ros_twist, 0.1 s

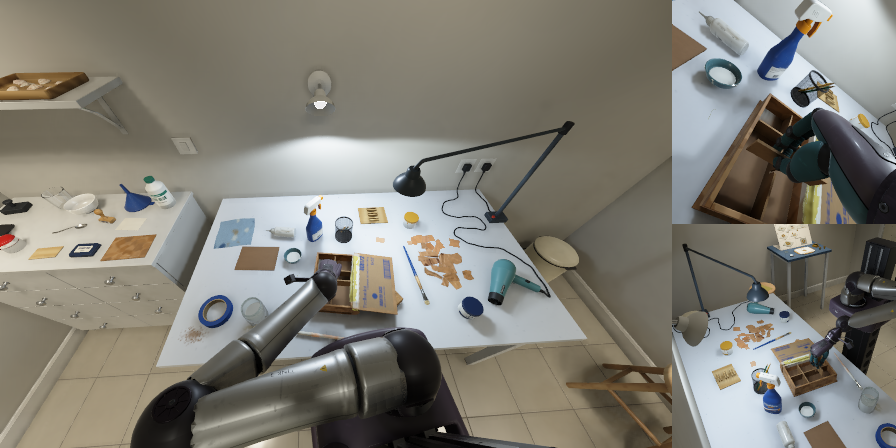R 399 95 96, 4 -2 -100, 95 -30 4, 0, tips 15 38 125, 24 53 126, 6 53 126, -10 42 58, -22 41 52. Base. Camera 17 139 848, 64 -14 -76, -21 -98 0

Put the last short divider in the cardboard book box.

twist: {linear: {x: -0.004, y: -0.006, z: -0.070}, angular: {x: 0.00, y: 0.00, z: 0.00}}
gripper: {position: 0.000}
thumb: {thumb_x: 0.000, thumb_y: 0.000, thumb_z: 0.000}
index: {index_x: 0.000, index_y: 0.000, index_z: 0.000}
middle: {middle_x: 0.000, middle_y: 0.000, middle_z: 0.000}
ring: {ring_x: 0.000, ring_y: 0.000, ring_z: 0.000}
little: {little_x: 0.000, little_y: 0.000, little_z: 0.000}
cmd_vel: {linear: {x: 0.000, y: 0.000}, angular: {z: 0.00}}
